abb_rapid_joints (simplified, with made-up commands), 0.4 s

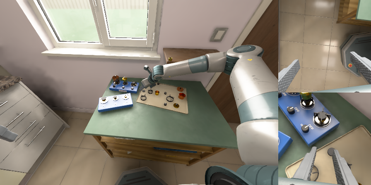R joints 100 38 -116 107 -117 47 58, 707 -145 849, 49 23 -84, 42 -91 -1, 41. L joints 0 88 31 133 111 -113 47, 331 466 1025, 0 0 -100, 0 -100 0, 128. Torso joints 624. Base. Head -10 43. Camera 136 -12 1354, 72 -12 -69, -17 -99 0
T_ROB_R: MoveAbsJ [100.4,38.1,-116.4,106.9,-117.4,46.5,58.2], v10, fine, tool0;
T_ROB_R: g_MoveTo 40.7;
T_ROB_L: MoveAbsJ [-0.1,88.1,30.8,133.4,110.8,-113.1,47.2], v10, fine, tool0;
T_ROB_L: g_MoveTo 128.0;
Set_torso [624.4];
Set_base [0.0,0.0,0.0];
Set_head [-9.6,43.3];

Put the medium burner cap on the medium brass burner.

T_ROB_R: MoveAbsJ [98.9,37.6,-116.8,100.5,-114.3,42.5,51.0], v100, fine, tool0;
T_ROB_L: MoveAbsJ [-0.1,88.0,30.9,133.4,110.8,-113.2,47.2], v10, fine, tool0;
Set_base [-0.1,0.0,0.0];
